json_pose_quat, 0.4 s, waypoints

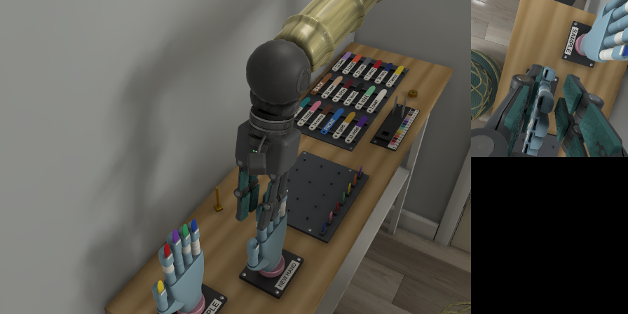R 467 419 208, -5 23 -97, 97 23 0, 26. Camera 107 793 791, 55 -50 -67, -70 -72 -3
{"arm": {"position": [0.467, 0.419, 0.208], "rotation": [0.092, -0.618, -0.777, -0.072], "gripper": 0.026}}

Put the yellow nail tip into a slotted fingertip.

{"arm": {"position": [0.469, 0.389, 0.247]}}
